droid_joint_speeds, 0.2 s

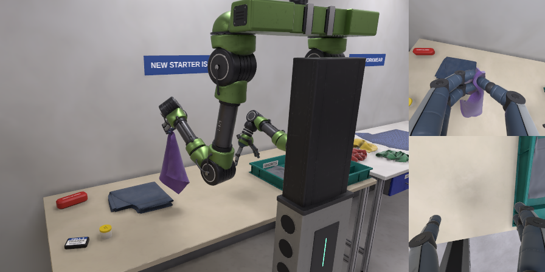R joints 2 6 101 33 -104 96, 509 -200 228, 4 -14 -99, 0 -99 14, 126, tips 0 -75 146, 12 74 146, -12 74 147. L joints 12 3 127 49 -87 82, 590 222 435, 74 0 -67, 6 -100 7, 0, tips 0 8 142, 12 -10 145, -12 -7 144. Torso joints 841. Base. Camera -717 792 815, 83 -49 -28, -51 -86 0

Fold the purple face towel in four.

[0.00, 0.00, 0.00, 0.00, 0.00, 0.00, 0.00, 0.000, 0.000, 0.000, 0.000, 0.000, 0.000, 0.000, 0.000, 0.000, 0.00, 0.00, 0.00, 0.00, 0.00, 0.00, 1.00, 0.000, 0.000, 0.000, 0.000, 0.000, 0.000, 0.000, 0.000, 0.000, 0.000, 0.003, -0.005, 0.00]
